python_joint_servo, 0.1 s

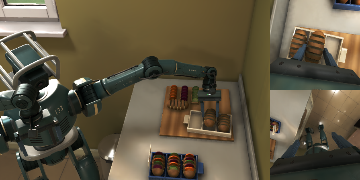R joints 152 18 -110 85 -33 100 -119, 348 -57 377, 0 0 -100, 0 -100 0, 110. L joints 139 58 127 46 37 76 -129, 319 730 80, 41 -22 -88, -68 -72 -13, 58. Torso joints 340. Base. Camera 1137 -95 1136, -70 36 -62, 50 86 -7
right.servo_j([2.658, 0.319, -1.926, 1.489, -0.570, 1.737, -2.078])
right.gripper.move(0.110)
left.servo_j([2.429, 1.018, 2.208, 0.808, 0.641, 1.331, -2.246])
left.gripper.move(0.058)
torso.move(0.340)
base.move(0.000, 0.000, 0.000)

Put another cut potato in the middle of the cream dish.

left.servo_j([2.424, 1.025, 2.212, 0.806, 0.642, 1.328, -2.251])
left.gripper.move(0.049)
